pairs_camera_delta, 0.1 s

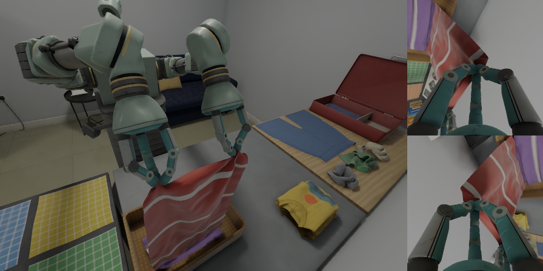R -86 79 312, 24 96 12, 49 -23 84, 0, tips 0 -6 145, 3 3 147, -10 5 146. L 67 31 396, 24 96 12, 97 -24 -4, 0, tips 0 8 146, 5 -1 147, -9 -3 147. Base. Camera 1492, 8 -79 -61

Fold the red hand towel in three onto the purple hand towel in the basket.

R: position x=-1 y=+2 z=+3 rotation rx=+0.0 ry=+0.0 rz=-0.1 grip=+40 thumb thumb_x=+0 thumb_y=+27 thumb_z=-20 index index_x=-34 index_y=-21 index_z=-36 middle middle_x=+35 middle_y=-20 middle_z=-33 | L: position x=+0 y=+3 z=+2 rotation rx=+0.0 ry=+0.0 rz=-0.1 grip=+43 thumb thumb_x=+0 thumb_y=-28 thumb_z=-20 index index_x=-36 index_y=+19 index_z=-36 middle middle_x=+37 middle_y=+19 middle_z=-35 | base forward=+0 left=+0 turn_left=+0.0
